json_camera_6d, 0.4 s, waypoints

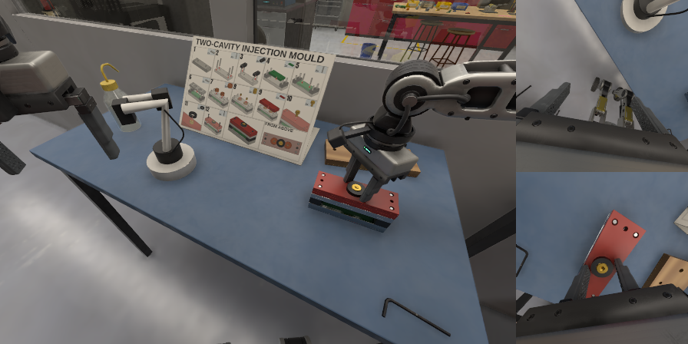R 211 31 429, 0 70 71, -31 -68 66, 45. L -269 -22 279, 0 70 71, 97 -18 18, 110. Base. Camera 1254, 0 -70 -71
{"right": {"position": [0.211, 0.031, 0.429], "rotation": [-0.949, 0.227, -0.218, -0.315, -0.678, 0.665], "gripper": 0.045}, "left": {"position": [-0.269, -0.022, 0.279], "rotation": [-0.259, -0.688, 0.678, 0.966, -0.183, 0.183], "gripper": 0.110}, "base": [0.000, 0.000, 0.000]}

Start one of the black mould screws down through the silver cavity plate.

{"right": {"position": [0.211, 0.026, 0.424], "rotation": [-0.949, 0.227, -0.218, -0.315, -0.678, 0.664], "gripper": 0.047}, "left": {"position": [-0.269, -0.022, 0.280], "rotation": [-0.259, -0.687, 0.679, 0.966, -0.183, 0.183], "gripper": 0.110}, "base": [0.000, 0.000, 0.000]}
